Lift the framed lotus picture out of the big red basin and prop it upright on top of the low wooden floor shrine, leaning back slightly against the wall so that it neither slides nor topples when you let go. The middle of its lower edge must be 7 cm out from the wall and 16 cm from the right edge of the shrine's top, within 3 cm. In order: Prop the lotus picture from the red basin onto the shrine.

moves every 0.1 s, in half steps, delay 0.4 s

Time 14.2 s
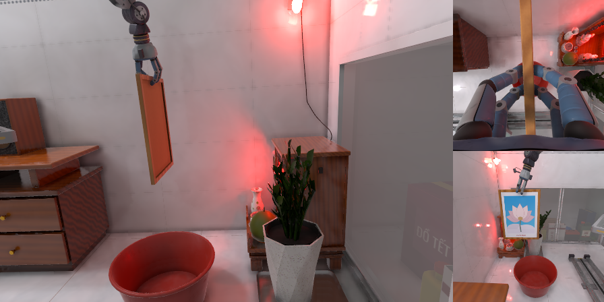C513 R422484537502594534600500496009t519488645i518513646m482506645r482494646e376376448

R501432586
R503442580
R501454568
R500468550
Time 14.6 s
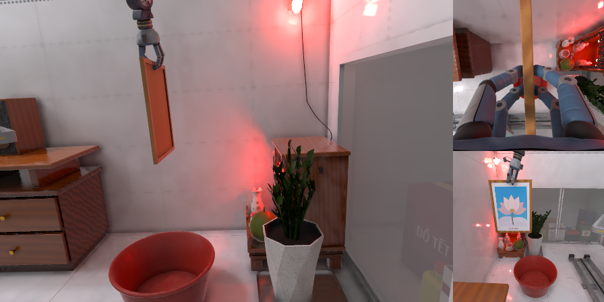C513 R422468553501594534600500496009t519488645i518513646m482506645r482494646e376379453

R500480534500500498500i500455467m500466478
R500490516
hold
hold
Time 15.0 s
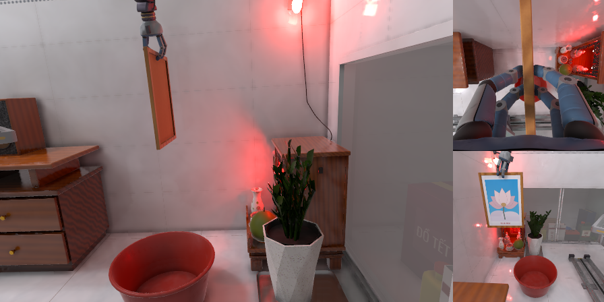C513 R422457569501594534600500496009t519488645i518513646m482506645r482494646e378387463

R500496500
hold
hold
B503498500
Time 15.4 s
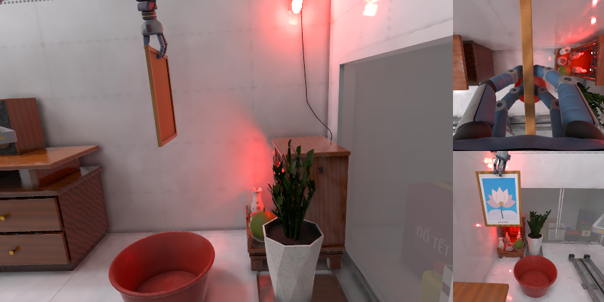C513 R422456572502594534600499496009t519488645i518513646m482506645r482494646e378390467

B506493500
B511487500
B516482500
R502500500 B520476500
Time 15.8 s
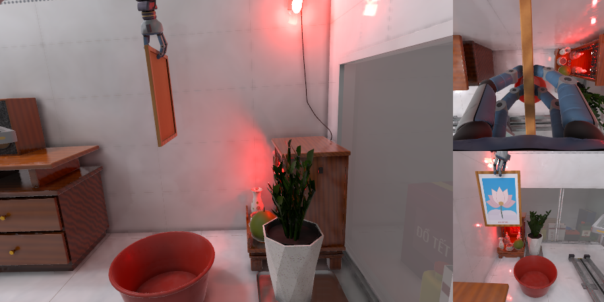C513 R422456572502594534600499496009t519488645i518513646m482506645r482494646e378390467

B524471500
B529467500
B532462501
B535458501
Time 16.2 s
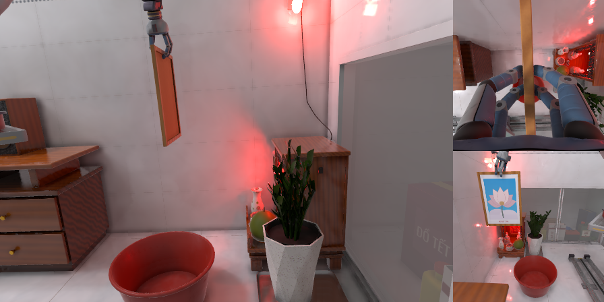C513 R430456572502594534600499496009t519488645i518513646m482506646r482494646e384390467

B538455501
B541452500
B543449500
B545446501
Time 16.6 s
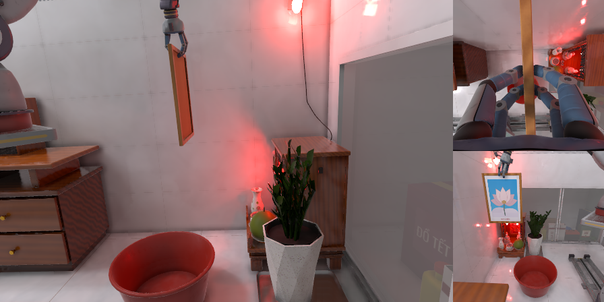C513 R449456571502594534600499496009t519488645i518513646m482506646r482494646e402390466

Rt500531481i500455466r500536476 B547444501
B549443501
B549442500
B549441500
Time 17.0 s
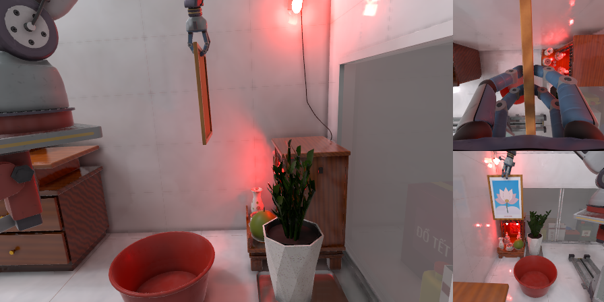C513 R475456570502594534600500496009t519488645i518513646m482506646r482494646e428390465

B549442500
B548443501
B547444501
B546446501
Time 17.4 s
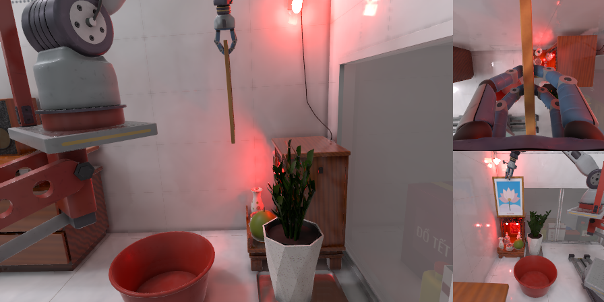C513 R506456569502594534600499496009t519488646i518513646m482506646r482494646e458390464

B544448501
Rt500531480i500455465m500467478 B541450500
B538454500
B535458500
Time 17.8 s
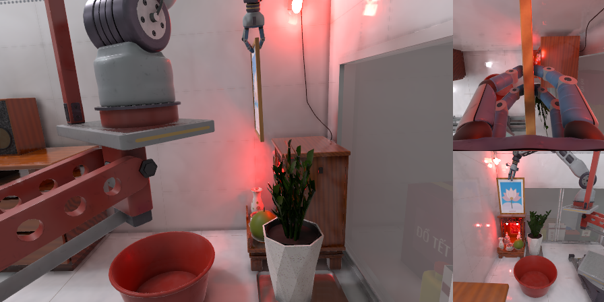C513 R536456568502594534600499496009t519488646i518513646m482506646r482494646e489390462

B532462501
B529465501
B525470501
B521475500
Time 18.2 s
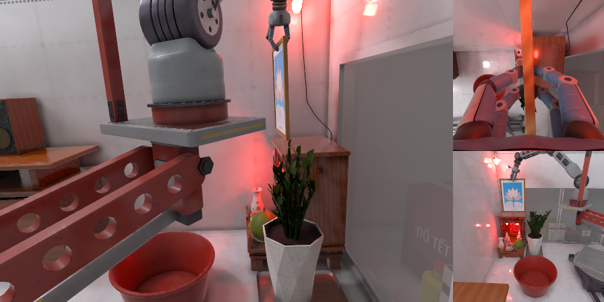C513 R562456567502594534600499496009t518488645i518513646m482506646r482494646e516390461

B516481500
B511486500
B507492500
hold
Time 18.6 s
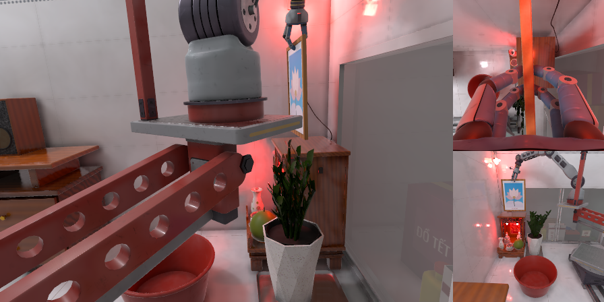C513 R578456566502594534600499497009t518488645i518513646m482506646r482494646e535390460

hold
hold
hold
hold
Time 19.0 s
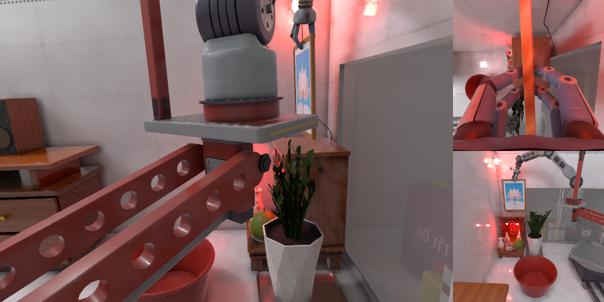C513 R587456566502594534600499497009t518488645i518513646m482506646r482494646e543390460

R518498500
R538498500
R562504498
R576506497
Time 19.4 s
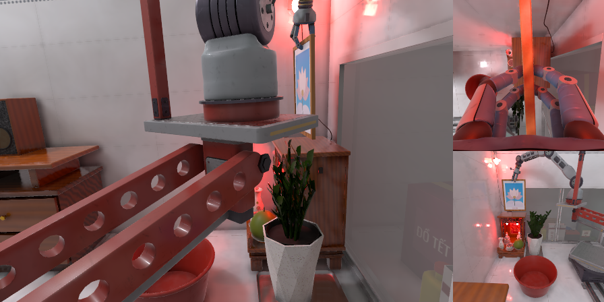C513 R586456566502594534600499497009t518488645i518513646m482506646r482494646e543390460

R592518499500502500500
R592526499502504500500
R576536499
R552538500502502498500
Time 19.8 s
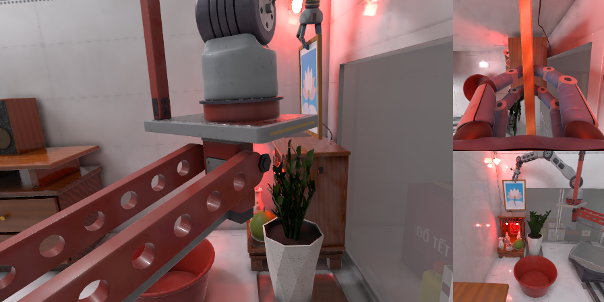C513 R596457566502594534600500497009t518488645i518513646m482506646r482494646e547394462

R528538500500502498500
R512530498
R504520500
R500512500m500467479r500535476
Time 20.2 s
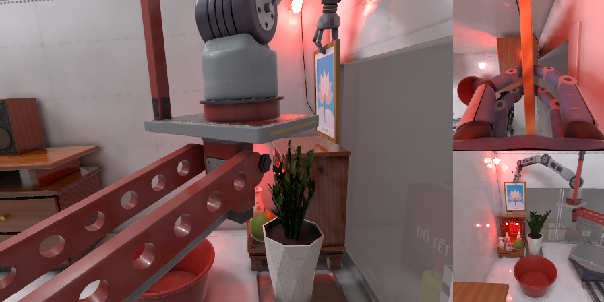C513 R613463566502594535600500495009t518488645i518513646m482506646r482494646e558405465

R500506500
hold
hold
R500498500
